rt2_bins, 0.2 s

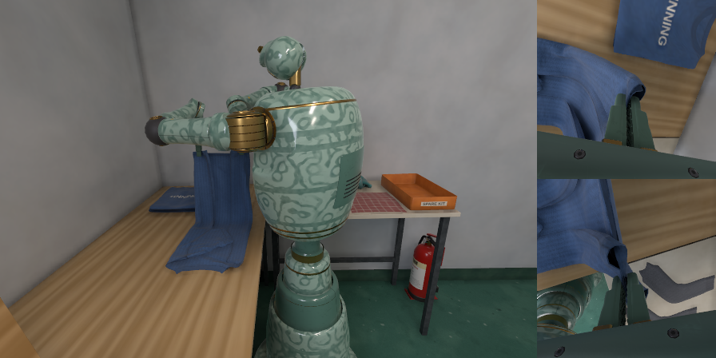R 389 -65 1122, 17 -20 -96, 59 -77 26, 5. L 553 50 1119, 25 -14 -96, 59 -76 27, 3. Base. Camera -443 738 1357, 61 -73 -31, -77 -63 -4

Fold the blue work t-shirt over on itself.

0 123 138 108 127 128 128 240 122 138 109 128 128 128 255 128 128 128
